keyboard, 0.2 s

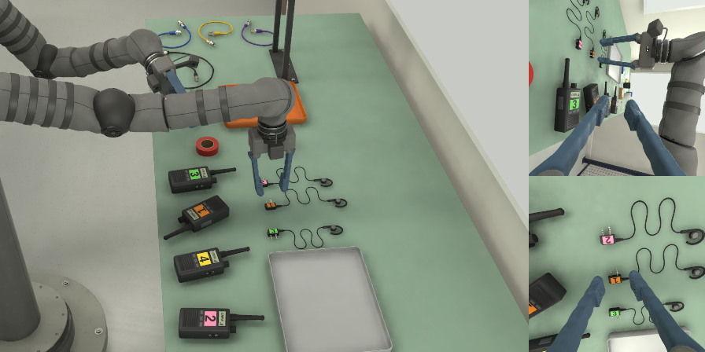R 80 1054 1115, 6 100 -4, 97 -5 25, 41. L -114 955 1241, 55 26 -79, -1 -95 -32, 26. Camera 1911, 4 68 74, 100 -6 0

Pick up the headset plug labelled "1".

R> a2 f16 w1 e1
